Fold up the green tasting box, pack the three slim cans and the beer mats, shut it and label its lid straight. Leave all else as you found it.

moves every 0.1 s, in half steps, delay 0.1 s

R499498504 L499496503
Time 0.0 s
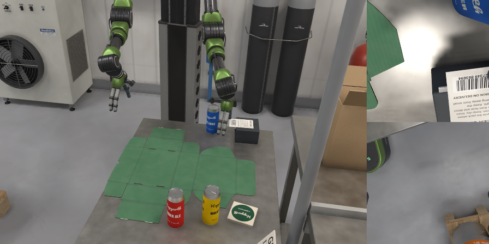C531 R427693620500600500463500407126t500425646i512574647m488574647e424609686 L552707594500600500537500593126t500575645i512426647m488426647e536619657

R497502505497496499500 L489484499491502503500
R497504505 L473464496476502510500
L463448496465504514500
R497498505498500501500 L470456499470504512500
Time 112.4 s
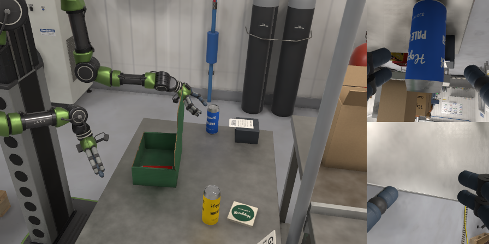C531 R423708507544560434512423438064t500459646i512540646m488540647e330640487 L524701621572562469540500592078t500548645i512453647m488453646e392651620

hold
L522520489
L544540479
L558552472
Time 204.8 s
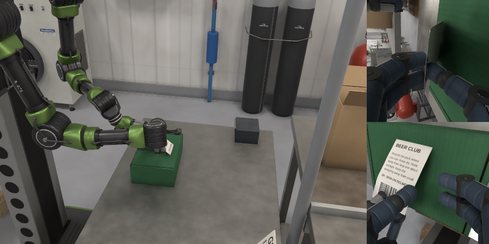C531 R480690526504586550507550414022t500480645i512519646m488519646e393652491 L467696548592537487464593505000t500505645i512491646m488492646e370653623

L480532504502500512500
L484530503502500512500
L488522502502500512500
L492514501
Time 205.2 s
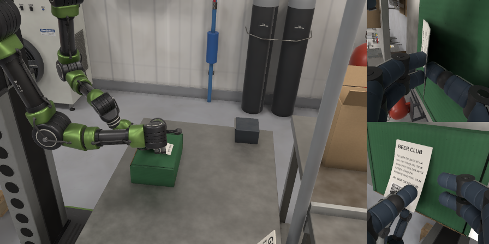C531 R480690526504586550507550414022t500480645i512519646m488519646e393652491 L465701548590542487458591506000t500505645i512491646m488492646e370653623

hold
hold
hold
hold
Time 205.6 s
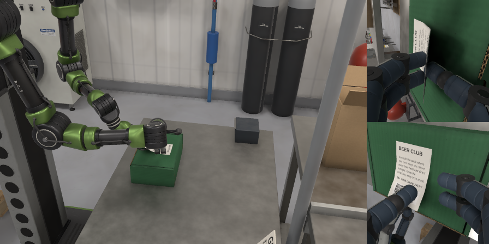C531 R480690526504586550507550414022t500480645i512519646m488519646e393652491 L464703548588545487455589506000t500505645i512491646m488492646e370653622

hold
hold
hold
hold
R496510537 L497498499500498500500
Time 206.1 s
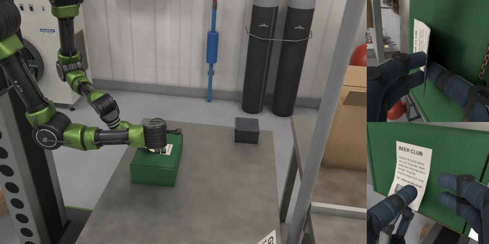C531 R480690526504586550507550414022t500480645i512519646m488519646e393652491 L464703548588545487455589506000t500505645i512491646m488492646e370653622

R493524574 L497498499501496502500
R492534602 L497500499500494506500
R492536604 L499502498501496510500
R492536589 L501502497502496518500
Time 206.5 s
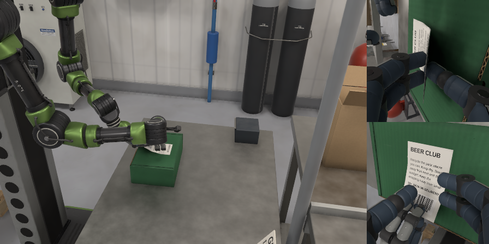C531 R479695541504587550507550413022t500480645i512519646m488519646e392652495 L464703548587548490452588505000t500505645i512491646m488492646e371653621

R491536568 L504504499504498524500
R494534540 L506504498503500528500
R495534516 L506504498503500528500
R495534504 L504504499503500528500
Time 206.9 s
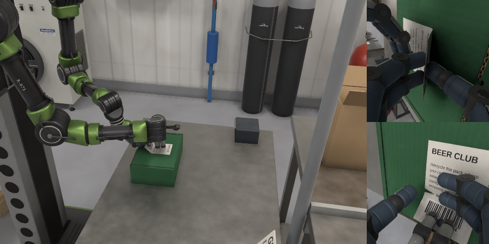C531 R478701550504587550507550413022t500480645i512519646m488519646e392652497 L464705548579561491439579507000t500505645i512491646m488492646e374654616

R494534500 L504506499503500527500t500494498i500507498m500508497
R496522501 L504506499502500518500
L502502499501500510500t500495498i500505498m500506497
R496508501i500502501 L504500501t500498499i500501499m500502499
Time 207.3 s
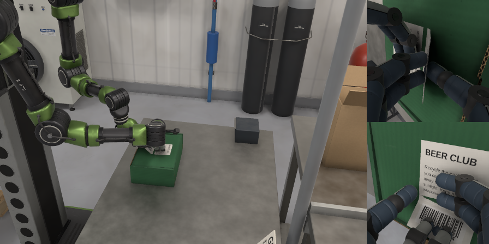C531 R478705549504586550507550413019t500480645i512517645m488516645e392652497 L464705548571570492430571508000t500505645i512492646m488492646e376655611

Ri500503501m500504502 L508496499t500501500i500499500m500499500
Ri500504502m500505503 Lt500502500i500497500m500498500
Ri500505502m500506503 Lt500504500i500496500m500496500
Rm500507503 Lt500505500i500495500m500495500
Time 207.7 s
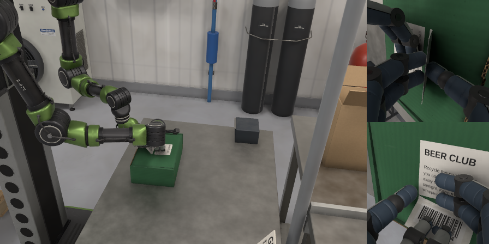C531 R478705549504587550507550413019t500480645i512516645m488515645e392652497 L465705548570571492429570508000t500505645i512490646m488490646e377655611

Ri500506502m500508503 Lt500512501i500495500m500495500
Rm500509503 Lt500513501i500498500m500497500
Ri500507502 Lt500512501
Ri500507502m500510503 Lt500508501i500500501
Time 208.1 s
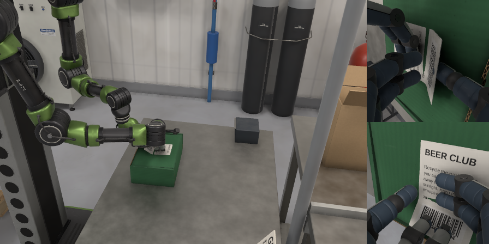C531 R478705549504587550507550413019t500480645i512517646m488516645e392652497 L465705548570571492430571508013t500516645i512486646m488485646e377655611

Ri500508503m500511504 Lt500510501i500496501m500496500
L492500503t500510501
Ri500508503m500512504 L484498503t500510501i500496500
Ri500508503 L472496505m500498500
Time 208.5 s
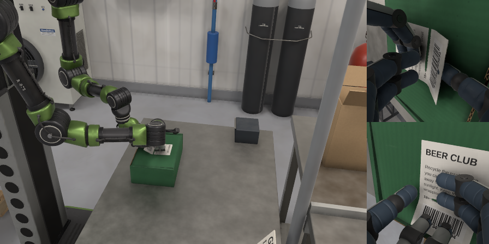C531 R478705550504587550507550413020t500480645i512517646m488516646e392652497 L466704547571570492430571508020t500520644i512482647m488482646e377655611

Ri500509503m500513504 L462494506t500509502
L452492508
R498510501m500515504 L454490507
Ri500511503 L460492507
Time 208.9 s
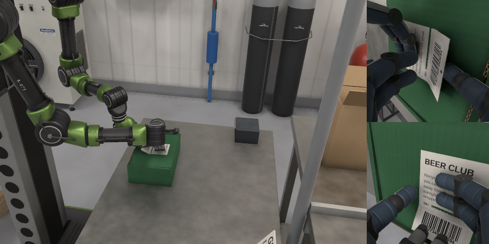C531 R478705550504587550507550413019t500480645i512516646m488515646e392652497 L461703548571570492430571508025t500523646i512481647m488481646e374655614

Ri500512503m500516504 Lt500504500
Rm500517504
Ri500513503m500518504 Lt500501499
Lt500500499
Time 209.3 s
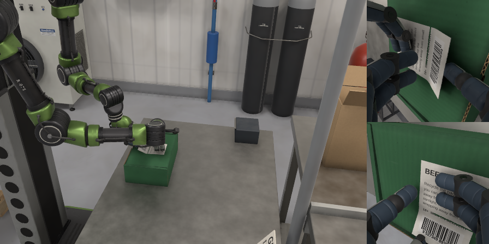C531 R478705550504587550507550414019t500480645i512516646m488516646e392652497 L458703549571570492430571508027t500525647i512481647m488481646e373654616

Ri500514503m500519504 Lt500499499
Rm500520504 Lt500498499
Ri500514503 Lt500497500
Ri500514503m500520504 Lt500496500
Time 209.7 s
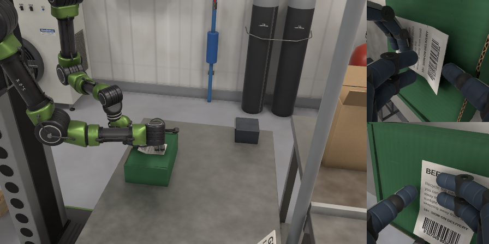C531 R478704550504586550507550414020t500480645i512518646m488517646e392652497 L457703549570571492430571508025t500523646i512481647m488481646e373654616

Ri500514503
Rm500520503 L503500497
hold
Rm500521504
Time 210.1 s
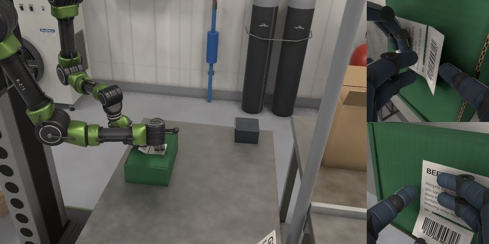C531 R478704550504586550507550414021t500480645i512518646m488517646e392652497 L457703549570571492430571508022t500520646i512481647m488481646e373654616

Ri500515503m500521504
Rm500521504
hold
Rm500522504 L497500499
L490498501
L482498502
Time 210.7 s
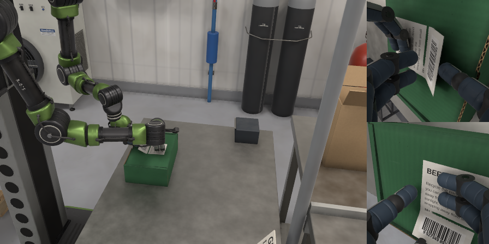C531 R478704550504586550507550414021t500480645i512518646m488518646e392652497 L457702549570571492430571508022t500520646i512481647m488481646e373654616

Ri500515503 L474498504
Rm500523504 L472498503
L476500504
L484500501
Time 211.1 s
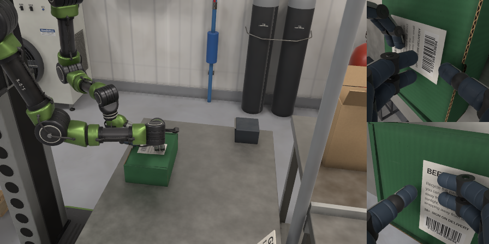C531 R478704550504586550507550414021t500480645i512519646m488518646e392652497 L452702550570571492430571508022t500520646i512481647m488481646e372654619

Ri500515503
hold
hold
R506500494500502500500m500524505 L492486528
R511488494 L486472559501500502500t500504500i500496500m500496500
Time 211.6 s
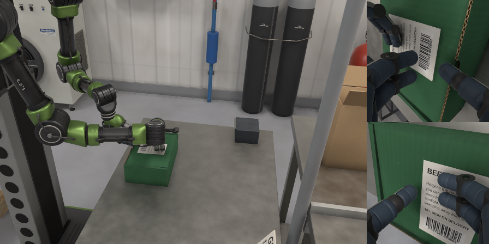C531 R478704550504586550507550414022t500480645i512519646m488518646e392652497 L451702550570571492430571508022t500520646i512481647m488481646e371653620

R515498493i500514503 L488464597500502506500t500513500i500487500m500487500
R513516496i500509502m500519503 L495462618502502512500t500518500i500481500m500481500
R508524497i500504501m500515502 L504462632503504516500
R504520499i500504501m500514502 L509462636504504518500i500491500m500491500
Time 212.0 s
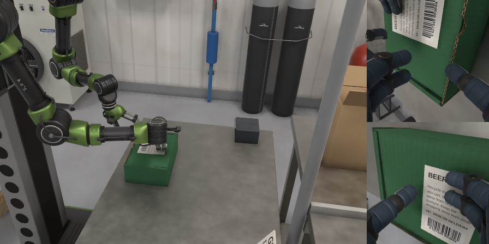C531 R480703549504586550506550414028t500480645i512526648m488524648e394652497 L449696567567574491426567509048t500534646i512468647m488468647e357649623

R494504502i500503501m500514502 L515464639504504518500
R478490505i500503501m500514502 L515466634504502518500
R448486509i500502501m500513502 L511476596502502512500t500501500
R422488511i500496499m500509501 L504486549
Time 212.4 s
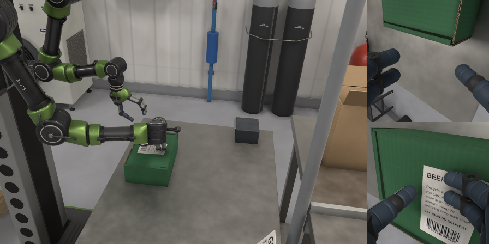C531 R479702550505587550506550413029t500480645i512527649m488526649e393652497 L451690588559580491421560512059t500538646i512463647m488463647e349649611

R407496512i500493498m500503500
R411500513i500493498m500498500 L497498503
R437510508m500488498
R468518504m500487497
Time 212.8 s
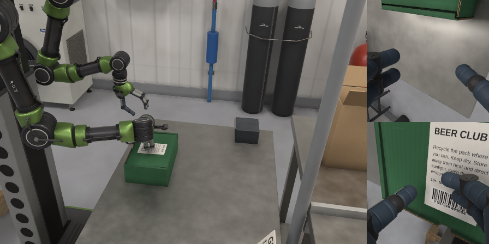C531 R464701552505587550506550413030t500480645i512521647m488532649e376656495 L451689594557582491419558512059t500539646i512462647m488462647e350649606

R490524501m500489498
R496526501i500499500m500494499
hold
R496510499
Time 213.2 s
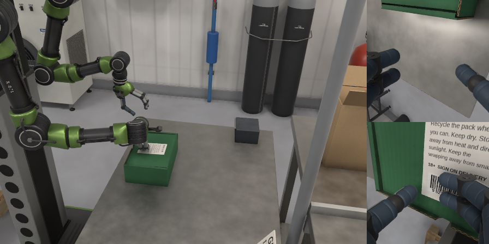C531 R461705552504586550506550414022t500480645i512519647m488518646e375656495 L452689594557582491419558512059t500539646i512462647m488462647e350649606

hold
Rm500504501
Ri500503501m500505501
hold
Ri500504501m500506502
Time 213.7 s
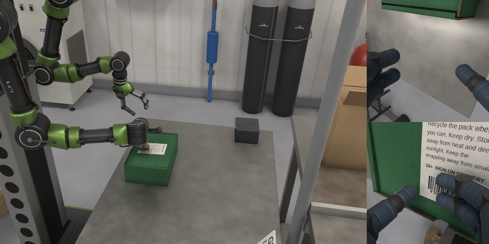C531 R461705552505586550507550413020t500480645i512517646m488516645e375656495 L452689594557582491419558512059t500539646i512462647m488462647e350649606

Rm500507502
Ri500505502
Rm500508503
Ri500506502m500508503 L496498501
Rm500509503
R496508501i500506502m500509503
Rm500510503
Ri500506502
Rm500510503
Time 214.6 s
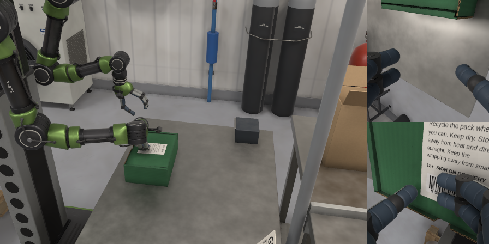C531 R461705552505586550507550413020t500480645i512518646m488517646e375656495 L451689595557582491419558512059t500539646i512462647m488462647e350649606

R496492499498502501500t500491500i500516501m500521502
R492462496t500483501i500528501m500532501
R478438480488506496500t500482500i500532499m500537499
R460432456475514489500t500488500i500517499m500529497
R438438434461520484500i500500499m500501499
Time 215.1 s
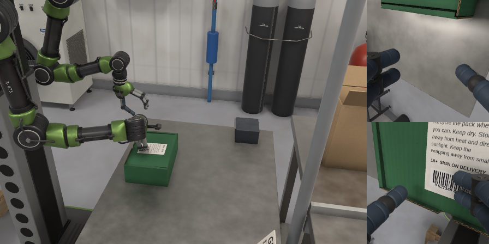C531 R460700551506588548505548412058t500466646i512540647m488542648e373656495 L451689595557582491419557512059t500539646i512462647m488462647e350649606

R422448418451526480500i500492500m500489500
R415452410447528480500m500486501
R414456406444530478500m500491500
R429464420452526482500
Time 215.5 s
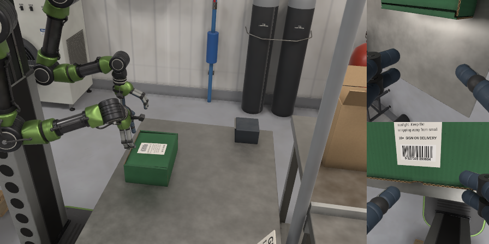C531 R447689535523596516494518402062t500461646i512539647m488541646e347654489 L451689595557582491419558512059t500539646i512462647m488462647e350649606

R454476446468516487500m500498500
R478488473483508493500
hold
hold
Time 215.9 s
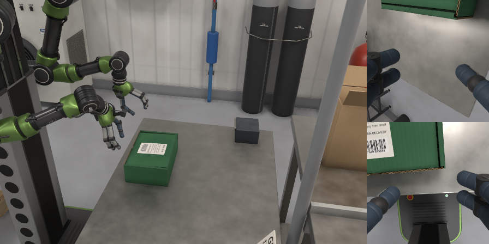C531 R439685526531595497485501401060t500461646i512539647m488538646e339652486 L451689594557582491419558512059t500539646i512462647m488462647e350649606

hold
hold
hold
hold
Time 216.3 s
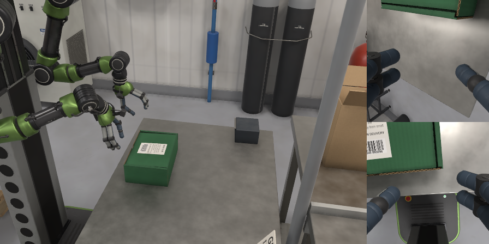C531 R439685526531595495485500401060t500461646i512539647m488538646e339652485 L451689595557582491419558512059t500539646i512462647m488462647e350649606

hold
hold
hold
hold
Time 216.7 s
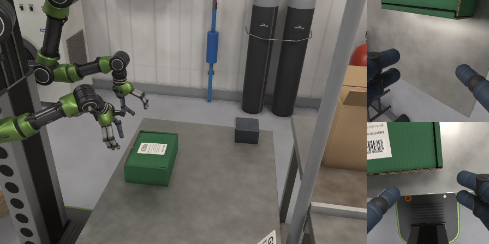C531 R439685526531595495485500401060t500461646i512539647m488538646e339652485 L451689595557582491419558512059t500539646i512462647m488462647e350649606

hold
hold
hold
hold
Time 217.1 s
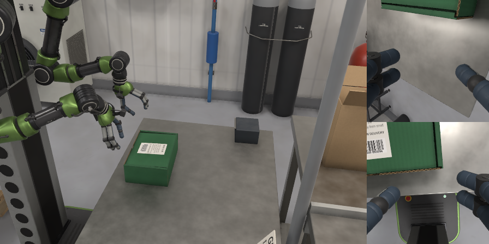C531 R439685526531595495485500401060t500461646i512539647m488538646e339652485 L451689595557582491419558512059t500539646i512462647m488462647e350649606

done
